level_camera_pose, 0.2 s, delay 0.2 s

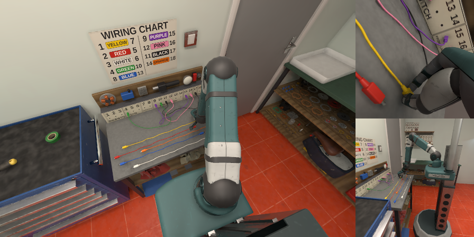R 140 813 599, 33 93 15, -41 0 91, 0, tips 15 36 124, 16 58 126, 7 43 72. Base. Camera 828, 0 80 60, 100 0 0
R535703400533593515459500591000t500500500i500500500m500500500 B500500500

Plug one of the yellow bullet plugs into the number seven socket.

R531694399536592515450506587000t501509497i501491496m500500496
